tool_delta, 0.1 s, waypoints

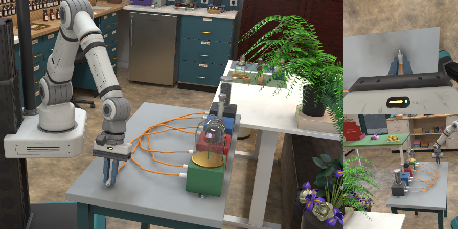R -156 666 1102, -6 98 -21, -97 -1 23, 12. Camera 687, 2 37 93, 100 -6 0

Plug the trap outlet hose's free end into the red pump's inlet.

R460471460509500459488
